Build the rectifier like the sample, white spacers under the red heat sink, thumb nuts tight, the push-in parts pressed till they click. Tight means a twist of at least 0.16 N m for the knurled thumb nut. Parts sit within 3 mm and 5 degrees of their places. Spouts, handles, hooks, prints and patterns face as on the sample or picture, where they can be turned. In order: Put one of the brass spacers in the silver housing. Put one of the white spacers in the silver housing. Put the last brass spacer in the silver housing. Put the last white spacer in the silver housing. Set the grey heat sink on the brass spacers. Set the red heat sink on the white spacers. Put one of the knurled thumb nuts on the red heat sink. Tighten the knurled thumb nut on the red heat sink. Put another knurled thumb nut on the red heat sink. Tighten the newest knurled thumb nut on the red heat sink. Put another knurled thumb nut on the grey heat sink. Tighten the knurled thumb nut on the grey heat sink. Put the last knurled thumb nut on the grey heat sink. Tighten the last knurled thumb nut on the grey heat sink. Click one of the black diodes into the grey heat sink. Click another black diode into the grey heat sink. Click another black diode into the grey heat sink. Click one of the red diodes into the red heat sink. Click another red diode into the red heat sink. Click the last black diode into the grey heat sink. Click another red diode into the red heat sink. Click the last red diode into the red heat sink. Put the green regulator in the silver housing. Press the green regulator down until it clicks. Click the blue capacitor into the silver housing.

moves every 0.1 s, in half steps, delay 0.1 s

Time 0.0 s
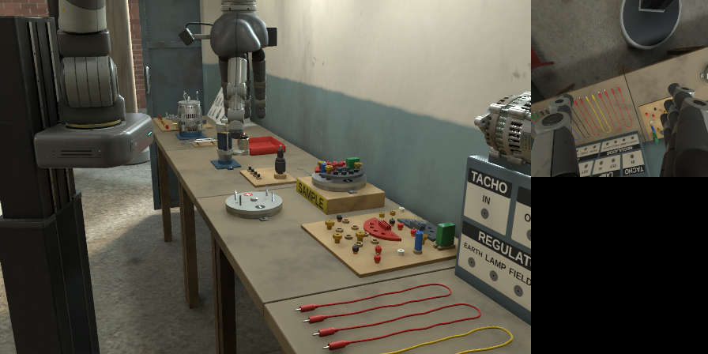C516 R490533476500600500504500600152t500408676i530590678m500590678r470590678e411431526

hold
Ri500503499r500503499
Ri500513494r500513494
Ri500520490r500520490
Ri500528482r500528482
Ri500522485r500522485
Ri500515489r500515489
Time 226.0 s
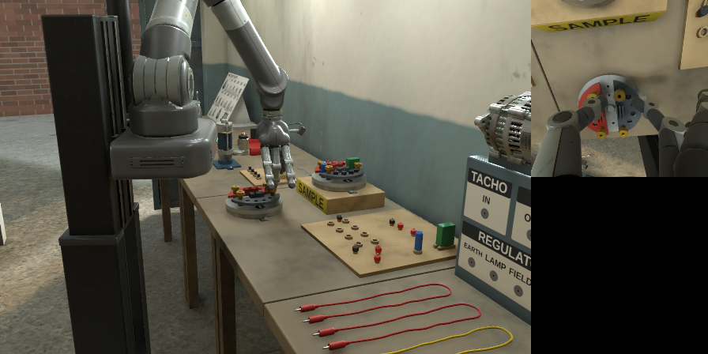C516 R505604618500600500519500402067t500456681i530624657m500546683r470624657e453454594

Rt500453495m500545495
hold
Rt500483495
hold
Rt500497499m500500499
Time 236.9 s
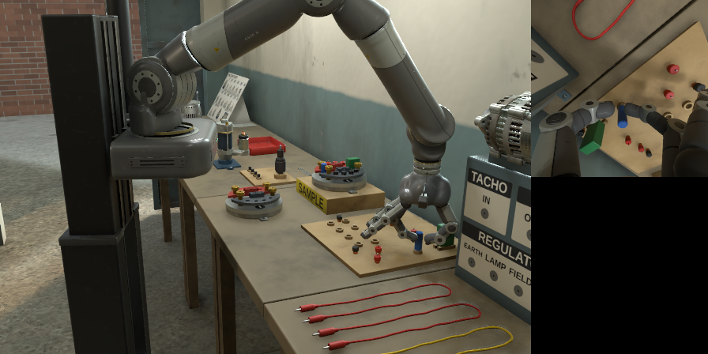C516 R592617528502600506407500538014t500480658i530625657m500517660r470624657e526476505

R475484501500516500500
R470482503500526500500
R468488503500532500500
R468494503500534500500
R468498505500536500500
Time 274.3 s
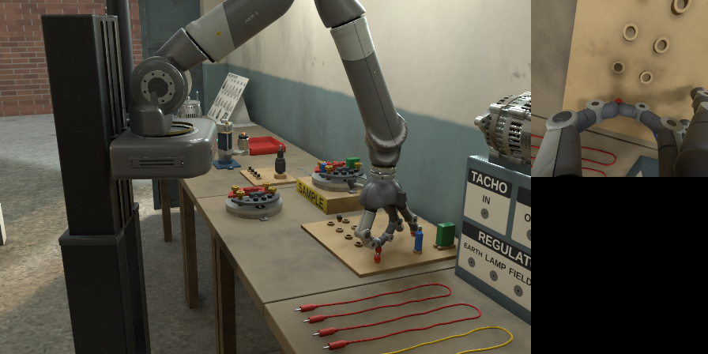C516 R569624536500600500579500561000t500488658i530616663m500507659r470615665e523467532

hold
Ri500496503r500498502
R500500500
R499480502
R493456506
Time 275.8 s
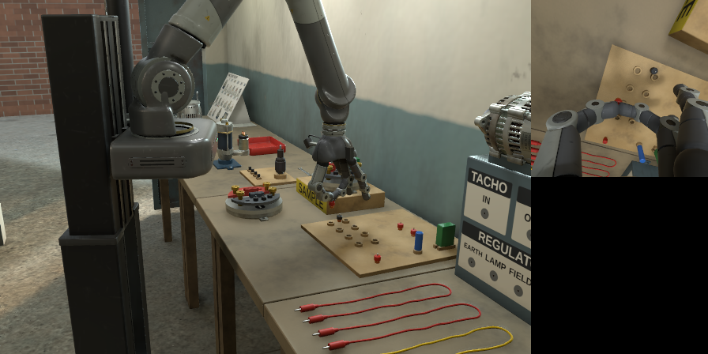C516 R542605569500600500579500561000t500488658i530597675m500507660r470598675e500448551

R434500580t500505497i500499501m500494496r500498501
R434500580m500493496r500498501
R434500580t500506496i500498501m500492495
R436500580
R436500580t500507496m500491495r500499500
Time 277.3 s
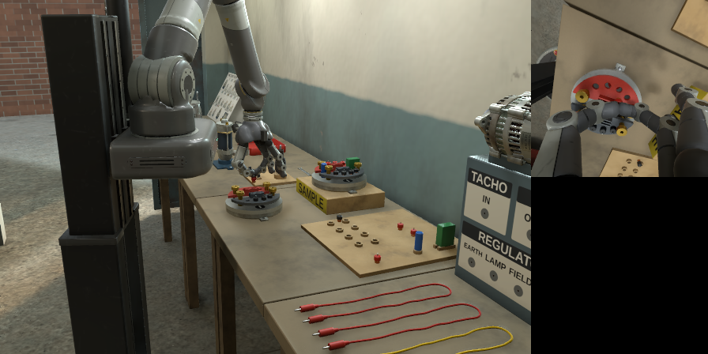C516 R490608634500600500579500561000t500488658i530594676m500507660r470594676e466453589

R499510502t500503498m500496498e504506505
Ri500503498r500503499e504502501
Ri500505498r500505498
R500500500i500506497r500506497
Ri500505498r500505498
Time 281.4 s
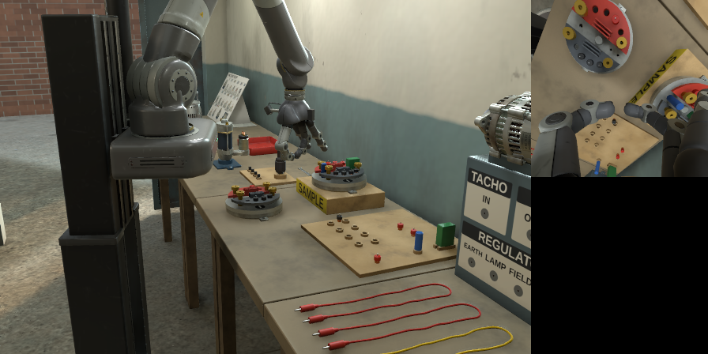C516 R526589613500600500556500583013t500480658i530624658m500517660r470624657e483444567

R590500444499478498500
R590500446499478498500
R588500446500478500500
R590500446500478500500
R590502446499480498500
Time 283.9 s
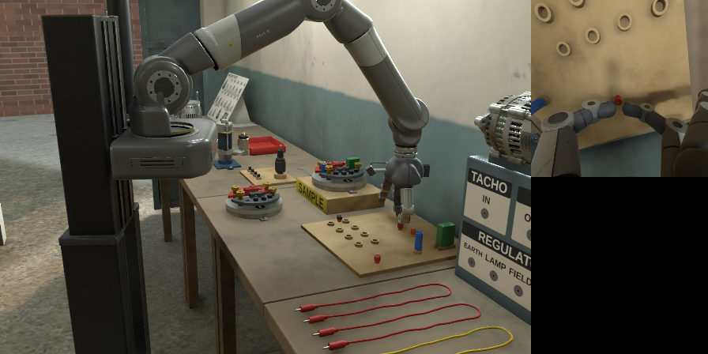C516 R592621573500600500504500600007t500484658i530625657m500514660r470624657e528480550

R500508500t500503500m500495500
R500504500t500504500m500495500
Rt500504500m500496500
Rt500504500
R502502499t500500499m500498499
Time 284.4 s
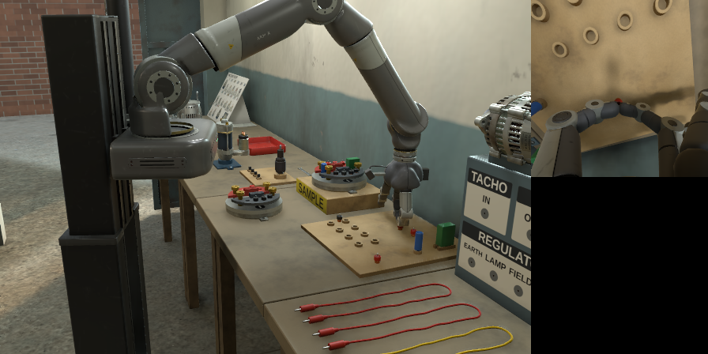C516 R591623573500600501504499600000t500488658i530625657m500508660r470624657e529481550

Rt500502498i500496503m500495497r500498502
Ri500493506r500496504
R500504500i500493506r500495505
Ri500493506r500495504
Ri500494505r500496503
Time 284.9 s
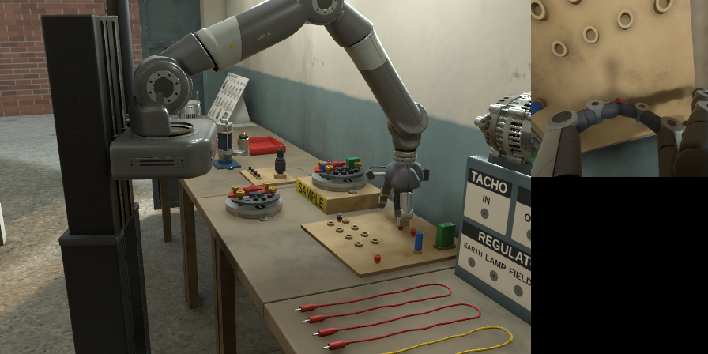C516 R591624573500600501504499600000t500488657i530618662m500507659r470620661e529481550

Ri500496503
hold
Ri500500499r500503498
R500500500i500499500
R498478501i500498501
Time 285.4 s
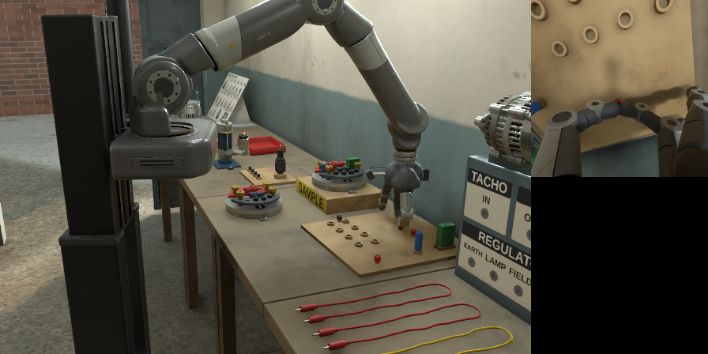C516 R591624573500600501504499600000t500488657i530613666m500507659r470614666e529481550

R497450503498498501500
R482426510500494500500i500497502m500495498r500501499
R463416517500488500500t500503498i500496503r500499500
R446420529498482501500t500504498i500494504m500494497r500498501
R428434540499476502500t500505497i500493504m500493496r500499501
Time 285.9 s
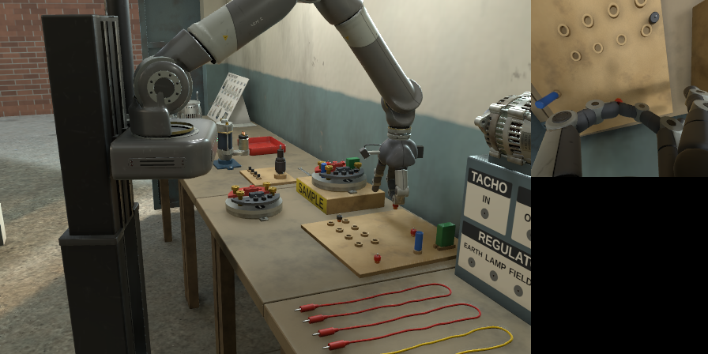C516 R586607576501600500497500600000t500488658i530609669m500507660r470612667e522470549

R418452546501472502500
R410468548500470500500t500506497i500494503m500492495r500501499
R406482549498468501500i500493504m500491495r500499500
R405494553499466502500t500505497i500493504m500493496r500498501
R407500553501468502500i500494503m500494497
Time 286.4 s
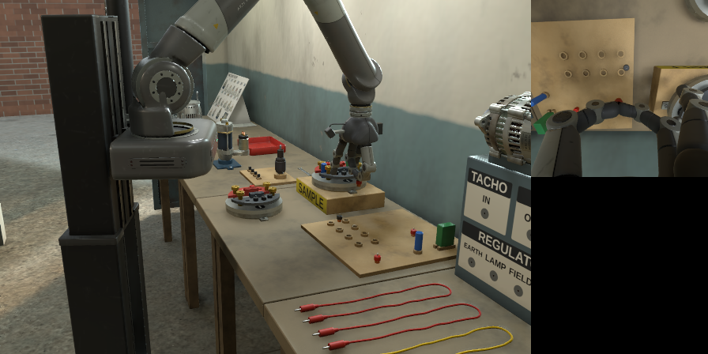C516 R562596589501600500469500595000t500488658i530600674m500507660r470606671e508454551

R407500551501468502500m500493496r500503498
R405498551501468502500e462480528
R405500553500468500500t500504498m500494497e463482530
R407500551500468500500t500503498m500495498e466486525
R406500549499468502500i500502499m500496498r500505496
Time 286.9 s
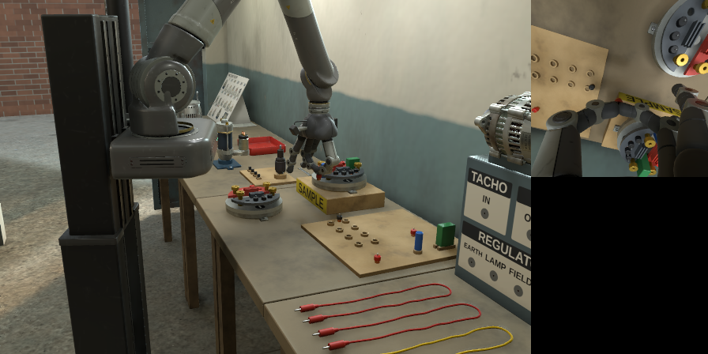C516 R535597604501600500441500581000t500488658i530595676m500507660r470604673e497448558

R405500551501468502500i500504498r500506496
R405500553500468500500i500505497r500507495
R405500551500468500500i500505498
R407500551501468502500
R407502551501468502500
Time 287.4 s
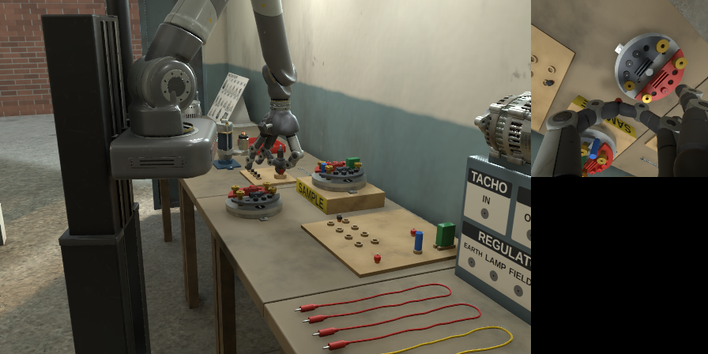C516 R506597620500600500417500556000t500488658i530601673m500507660r470606671e486446567

R407508551501468502500
R409524550501468502500
R419540543500472500500i500501499r500506496
R448550528500482500500
R475552514500490500500i500499500r500505497
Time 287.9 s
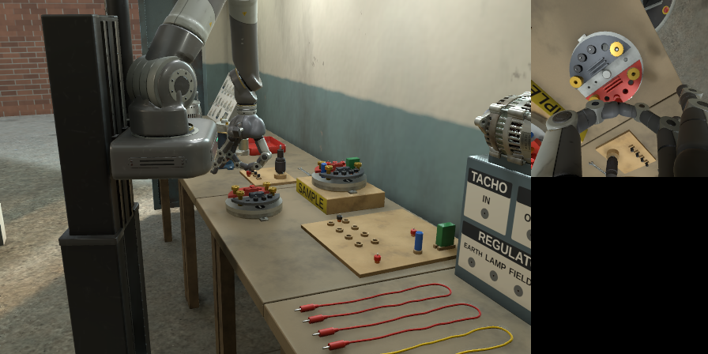C516 R484603632500600500405500533000t500488658i530602673m500507660r470608670e481450578

R493536504t500504498i500497502m500494497r500501499
R498516501t500504497i500495502m500494496r500498501
Rt500505497i500495502m500493496r500497502
R501500498i500496502r500495503
Rt500503498m500496498r500495503
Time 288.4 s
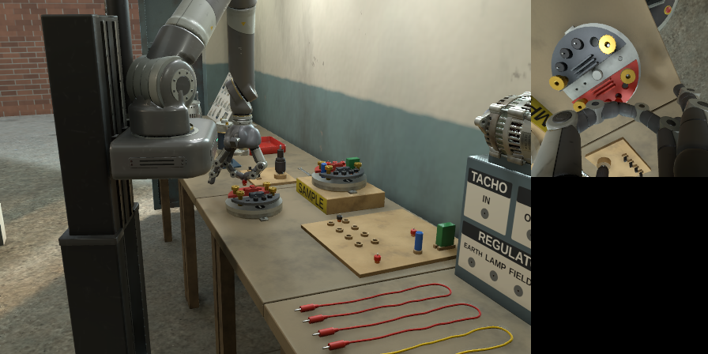C516 R482610633500600500405500530000t500488658i530597675m500507660r470609670e481455585

Ri500502499r500498501
R500500500i500504498r500499500
R499504498i500505498
R499508498i500504498r500499500
R499510498r500498501
R500510500
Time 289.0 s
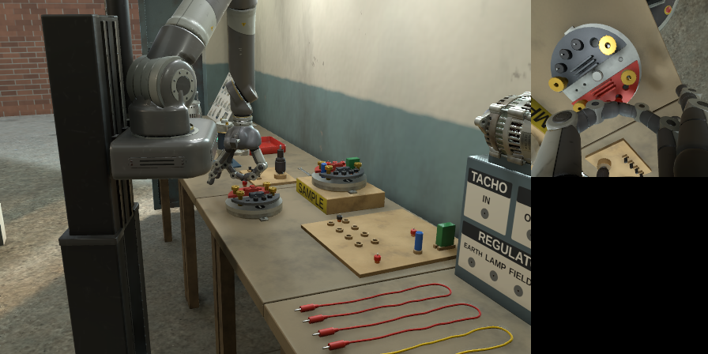C516 R482611632500600500405500530000t500488658i530601673m500507660r470604672e482456585

R498508501
R498506501
R499504498
R499504498
R500508500
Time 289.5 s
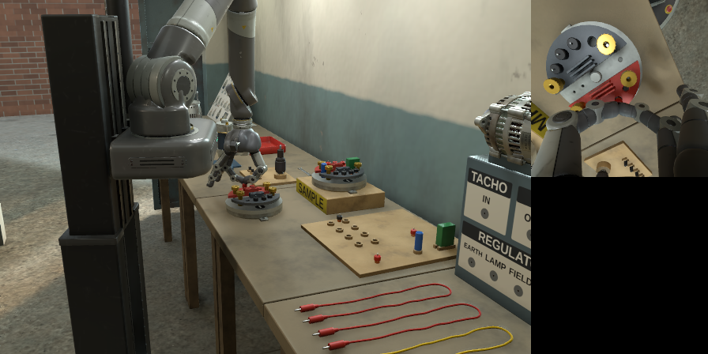C516 R482613632500600500405500530000t500488658i530602673m500507660r470603672e482457586

R500512500r500499500
R499516498t500504498i500498501m500495497r500497501
R499518498i500496502m500493497r500495502
R499518498t500505498i500495502m500492497r500495503
R502520499i500496502m500491496r500496502
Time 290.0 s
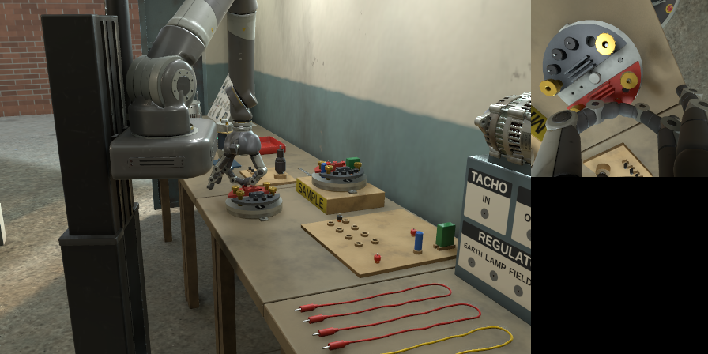C516 R482615632500600500405500530000t500489657i530600674m500508659r470600673e482458588

R502522499t500506498i500497502m500490496r500497502
R500522500i500498501m500490496
R501526502i500498501r500498501
R501530502500500500500
hold
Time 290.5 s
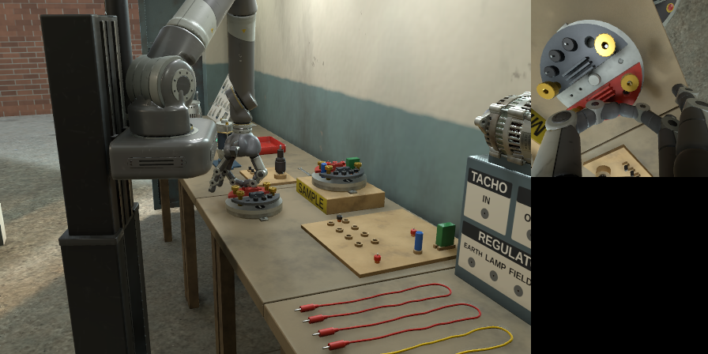C516 R482616632500600500405500530000t500489656i530595676m500508658r470596676e482459589

hold
R501520502t500504499m500492498
R501510502t500501500m500497500
R501502502t500499500m500501500
R500494500t500498500m500502500
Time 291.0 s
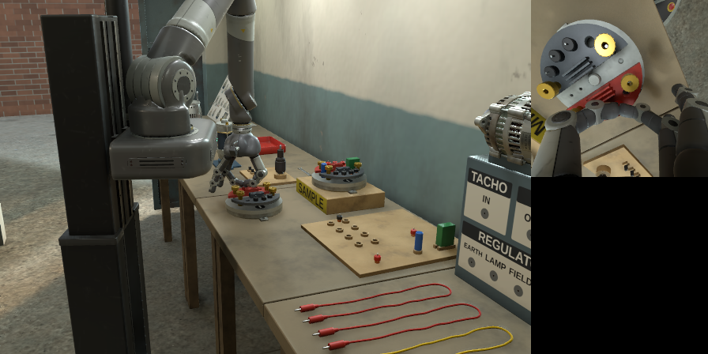C516 R482616632501600500405501530000t500488656i530595676m500508658r470595676e481458588

R504474499t500496500m500504500
R511454495t500495500i500504498m500506500r500504498
R539454476501498502500t500495501i500516491m500507501r500516491
R567464457501494502500t500496502i500520489m500505502r500520489
R583478448500494500500t500497502i500520488m500504502r500520488e535484448
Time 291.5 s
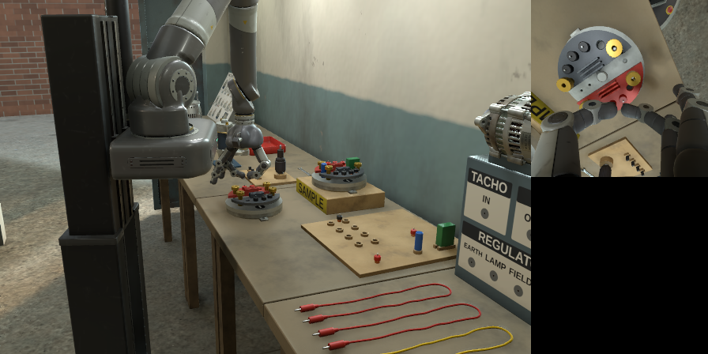C516 R488607629500600501404500529008t500483656i530604672m500515658r470603672e486452577

R588490445498494501500i500515489r500515489e536492454
R588498445498494501500r500510492e544500453
R590500444500494500500t500499500e544502453
R590500444500494500500i500505496r500503497
R590500444499494498500r500501499
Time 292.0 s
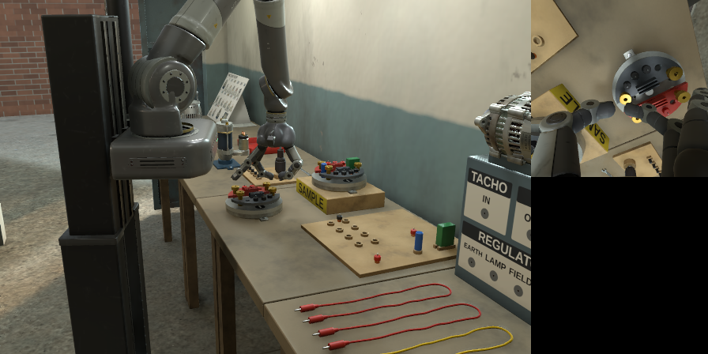C516 R510605615499600500403499523013t500481658i530620661m500517660r470623658e495451566

R588502445499494498500i500504496r500501499
R587502443500494500500i500502498r500504496
R590504444500494500500r500504497
R588510445499494498500
R583524448499494498500r500502498
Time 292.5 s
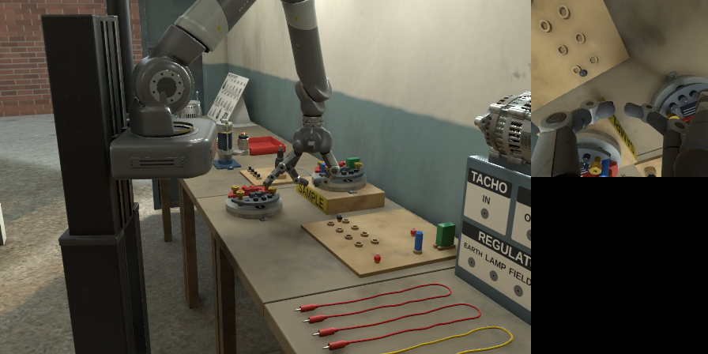C516 R535606599499600501401499517013t500481657i530624657m500517660r470623659e507454552

R574538453500496500500
R549546469500498500500
R523544487
R506530498
R500514500
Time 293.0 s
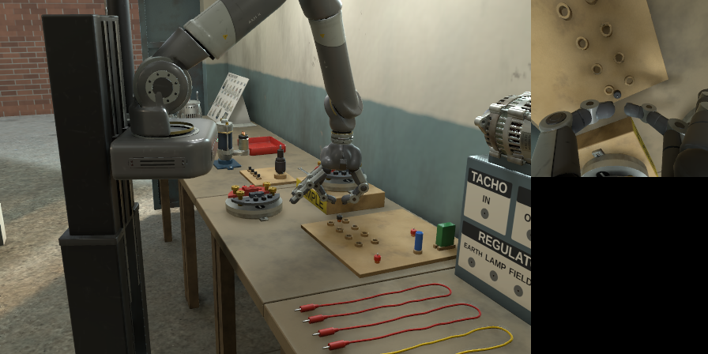C516 R552616589499600501401499513013t500481657i530625657m500517660r470625657e518464546

R498504499499500498500
R498500501
hold
hold
R501510498
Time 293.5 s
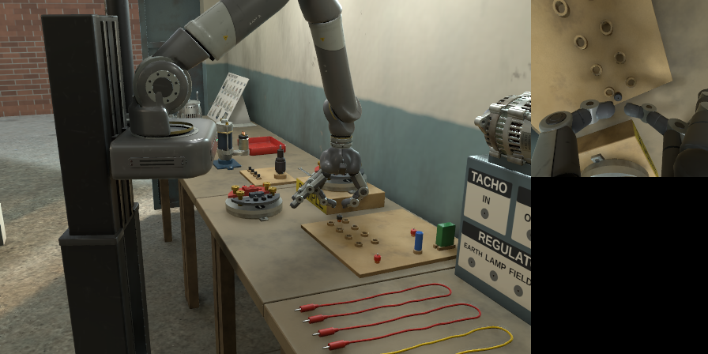C516 R552618589500600500401500513013t500481657i530625657m500517660r470625657e519465548

R499520498t500504500m500496500
R500522500m500495500
R500518500t500504500m500495500
R500512500t500504500m500495500
R500508500m500495500
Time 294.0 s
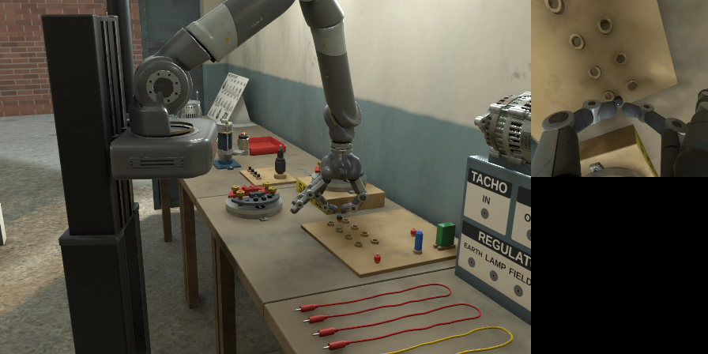C516 R552622588500600500401500513006t500484657i530625657m500513660r470625657e521468549

R500506500t500503500m500495500
Rt500504500m500496500
Rt500504500
R498502501t500504500
Rt500501499i500499501m500496498r500498502
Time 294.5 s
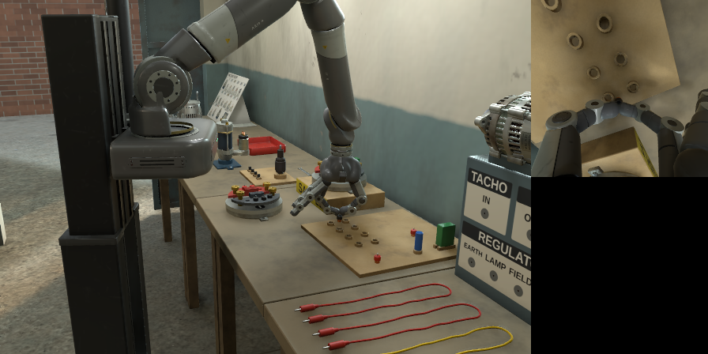C516 R552623588500600500401500513000t500488658i530625657m500508660r470625657e521468550

R500504500i500494505m500494497r500494505
Rt500501498i500493506r500493506
Rt500502499i500493506r500494505
R499504498i500493505r500493505
hold
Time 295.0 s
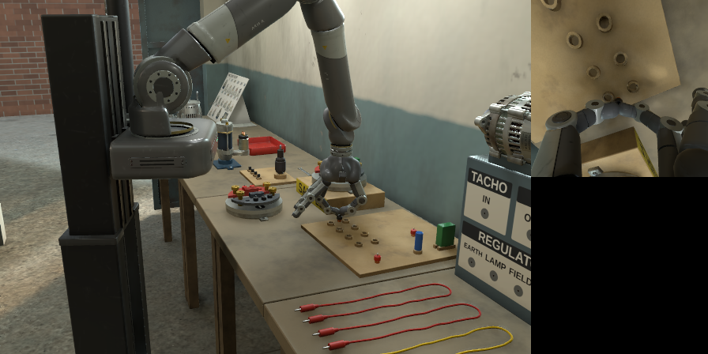C516 R552623589500600500401500513000t500488657i530619662m500507660r470619662e521469550

Rt500503499i500496503r500495504
Ri500497502r500496503
R498500501
R498482501500498500500
R492458502500496500500
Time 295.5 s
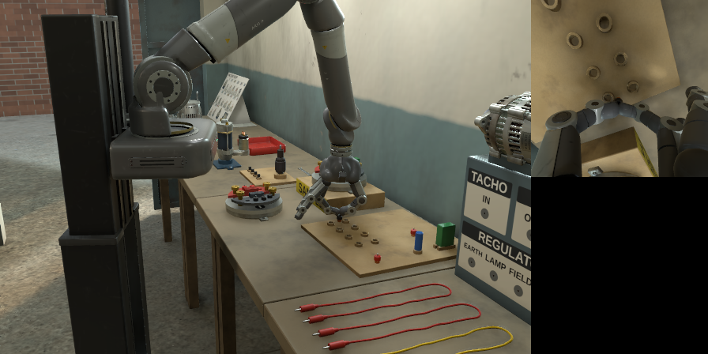C516 R551623589500600500401500513000t500488658i530611667m500507660r470611668e520467549

R471440507500490500500i500498501r500498501
R445436512500482500500t500504498i500496502m500494497r500497502
R425448520500476500500t500505497i500494503r500496503
R411464524499470502500i500494504m500493496r500494503
R406482526499468502500t500506496i500495503m500492495
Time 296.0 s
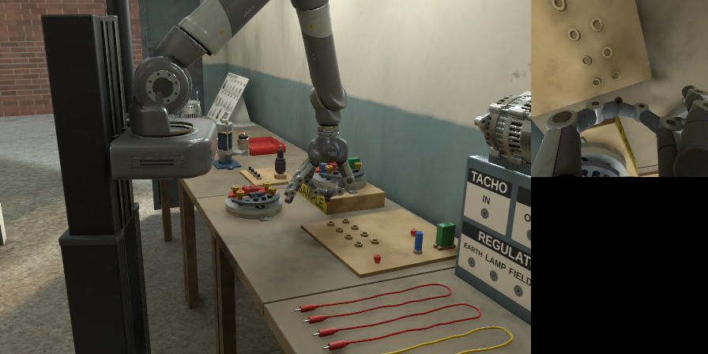C516 R538608592501600501400501497000t500488658i530606670m500507660r470608670e509454548

R404494527500466500500i500494503m500491495r500496502e459476531
R401498525500466500500i500493504r500493503e461480537
R401498525499466502500e465484536
R403500525501468502500i500495503r500493503e467488535
R402502527501468502500
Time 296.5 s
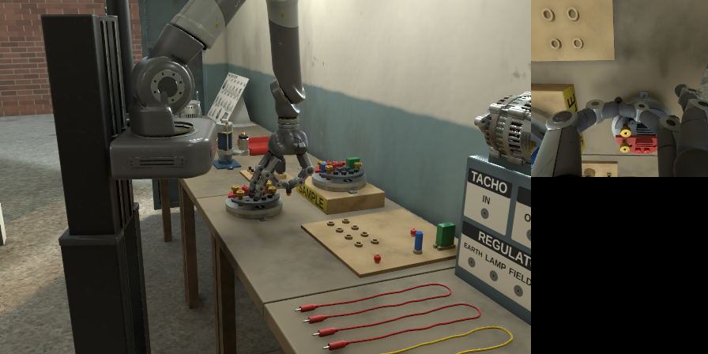C516 R513606599500600500405500467000t500488658i530599675m500506660r470599674e500449556

R401502525500466500500
R407504524500468500500
R430510519501476502500
R458516513501486502500
R481516506501494502500
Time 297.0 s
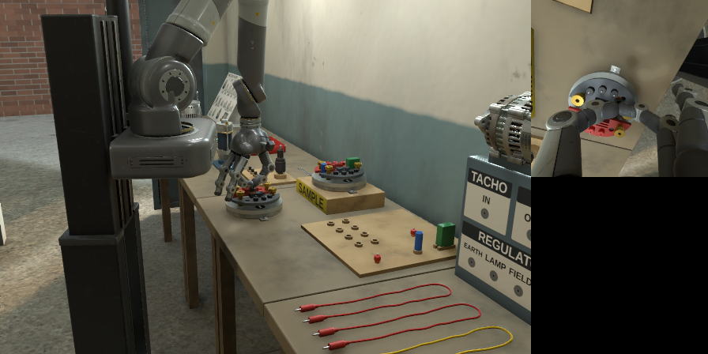C516 R488608606500600500419500441000t500488658i530596676m500506660r470595675e490448567

R494510500
hold
R502500499500500500500
hold
hold
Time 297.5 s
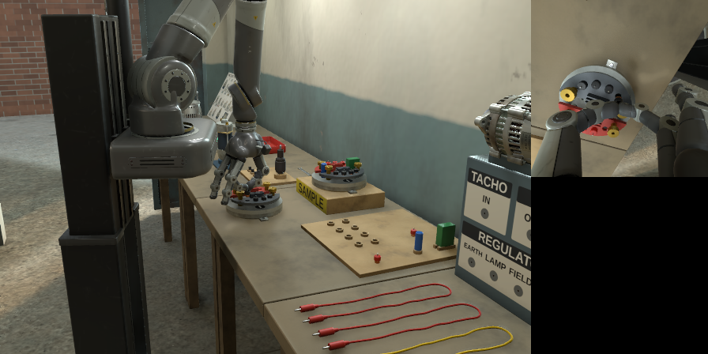C516 R486610606500600500421500439000t500488658i530596676m500506660r470595675e489449570

R500506500
R502512499
R502512499
R500510500
R500508500
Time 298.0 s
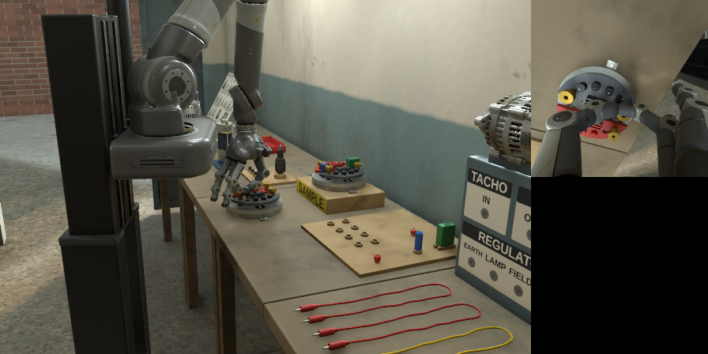C516 R486612606500600500421500439000t500488658i530596676m500506660r470595675e490450572

R500506500
R500508500
R500512500
R500514500
R499516498
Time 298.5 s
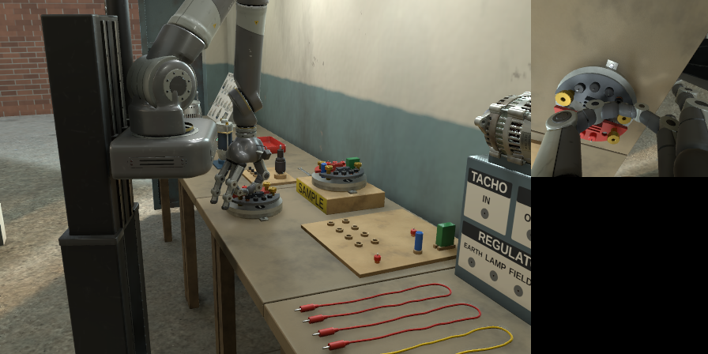C516 R486614606500600500421500439000t500488658i530596676m500507660r470595675e490452574

R499520498
R499522498
R502520499
R502522499
R502526499498500501500
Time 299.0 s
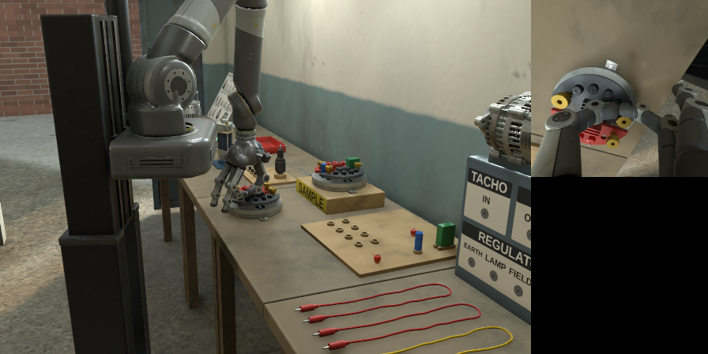C516 R486616606500600501421500439000t500488655i530596676m500508658r470595675e489453576

R502528499
R500528500
hold
hold
R499518498t500503500m500494499
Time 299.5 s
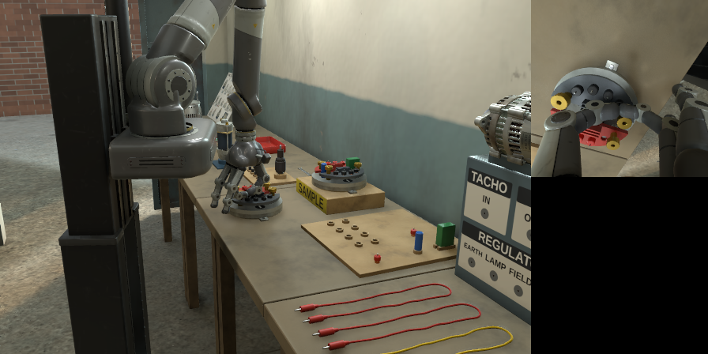C516 R486617606501600501421501439000t500489654i530596676m500509657r470595675e488453577

R501510498t500501500m500499500
R501502498t500499500m500501500
R501494498t500497500m500503500
R509482489500504500500t500495500m500504500
R520472477500510500500i500505497m500505501r500505498
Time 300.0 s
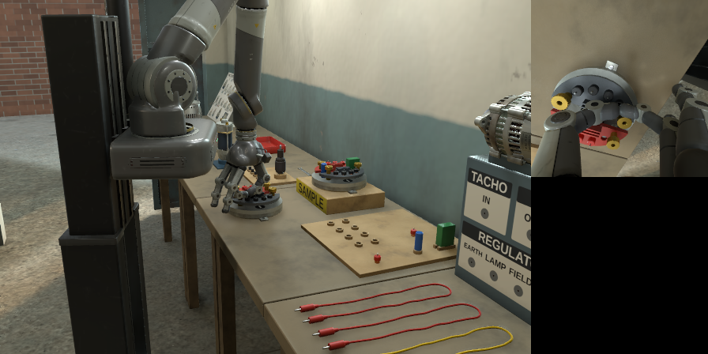C516 R486616606500600500421500439000t500488654i530596676m500509657r470595675e490453575

R543478454500520500500t500496502i500517491m500505502r500515492
R562490434500530500500t500496503i500517490m500504502r500517491
R572496426500534500500i500516490m500503502r500516490
R573500424500534500500i500511492m500502501r500514490
R575502421500536500500i500511491m500502501r500512491
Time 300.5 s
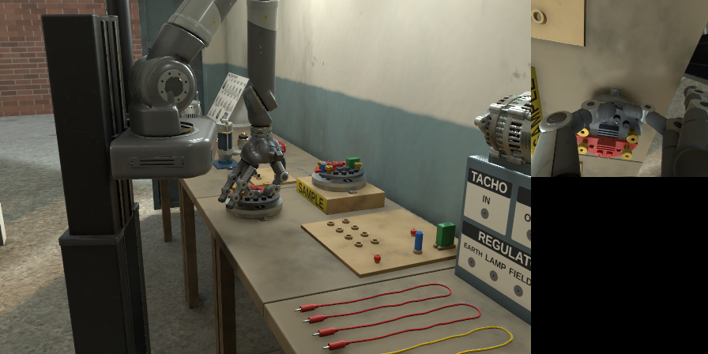C516 R499611593500600500409500458010t500482657i530612667m500516659r470612667e494448562

R575500421500536500500t500499501i500508493r500509493
R573500424500534500500
R573500424498534501500i500505496
R573500422498534501500i500505496r500501499
R575500423499534498500i500503497
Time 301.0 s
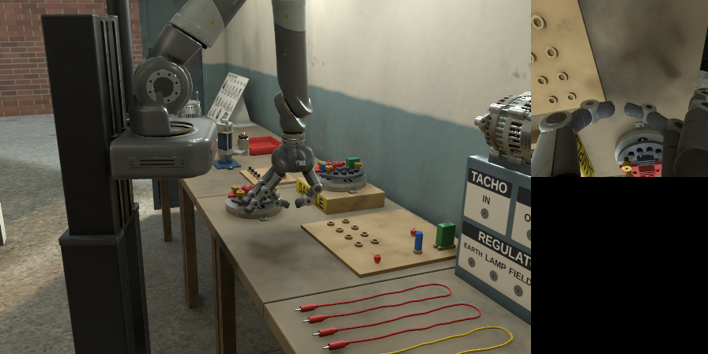C516 R520611571499600500400499491014t500481658i530622660m500517660r470623658e504449543

R573500424499536498500
R573500424500536500500i500501499
R575500421500534500500i500503497e513512446
R575500421499534498500e511514453
R573500424498534499500
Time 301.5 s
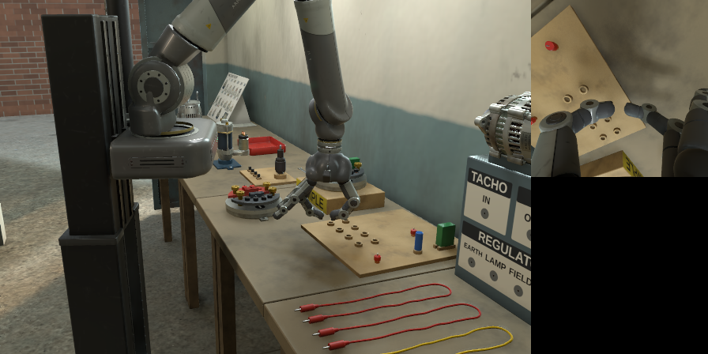C516 R541611549499600501403499525014t500480658i530622659m500517660r470623658e510452524

R573500424498534501500
R573506424499534498500
R568512427499534498500
R551520447499526498500
R534528467499514498500
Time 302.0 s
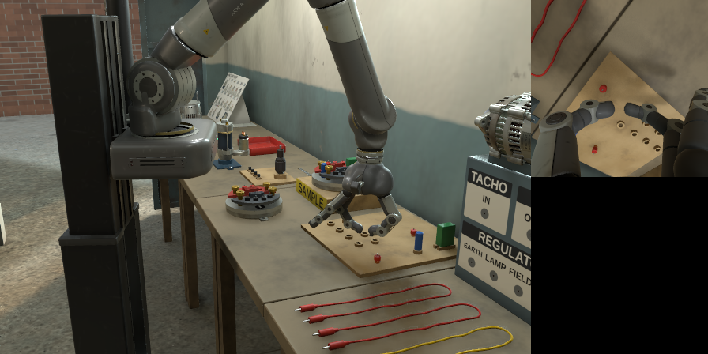C516 R563613526500600500418500557014t500480658i530622659m500517660r470623658e515460509

R514522485
R503512497500502500500
Ri500504496
hold
R500500500
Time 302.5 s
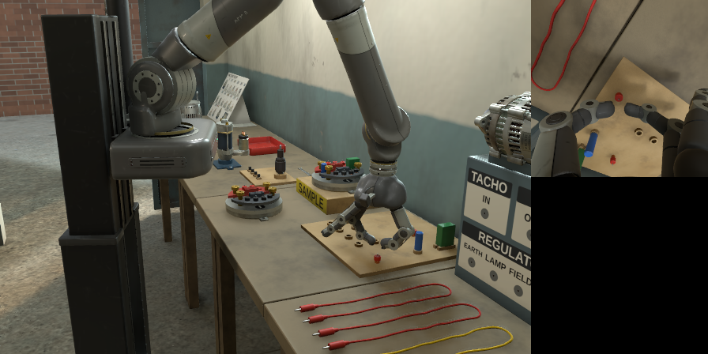C516 R565617523500600501421499561014t500480658i530622659m500517660r470623658e518463508

hold
R500502500
R498510501
R499520502t500504500i500503498m500496500
R499522502t500505500m500495500
R498518501t500505500m500495500
